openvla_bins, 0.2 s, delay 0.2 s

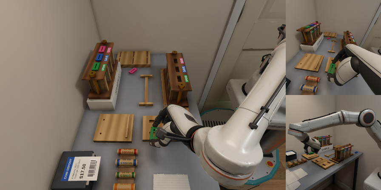R 42 132 552, -46 52 72, 19 -73 65, 28, tips 21 34 176, 21 101 178, 9 64 89, -14 61 79, -31 59 72. Base. Camera 620, -3 -68 -73

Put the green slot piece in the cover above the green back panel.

140 97 144 128 124 124 24 128 128 128 128 128 128 128 128 128 128 128 128 128 128 128 128 128 128
